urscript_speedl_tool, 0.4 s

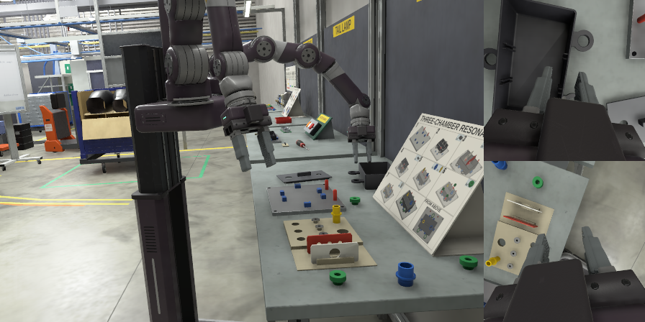R 22 179 810, 20 91 -36, -87 -1 -50, 50. L 423 325 1409, -8 89 -45, -99 0 17, 36. Base. Camera 410, -1 21 98, 100 7 0

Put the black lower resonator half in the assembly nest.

speedl(in_tool([0.000, 0.000, 0.000, 0.00, 0.00, 0.00]), a=5) # right
rq_move(119) # right
speedl(in_tool([-0.011, 0.008, 0.054, 0.01, 0.00, -0.02]), a=5) # left
rq_move(158) # left
set_base([0.000, 0.000, 0.000])
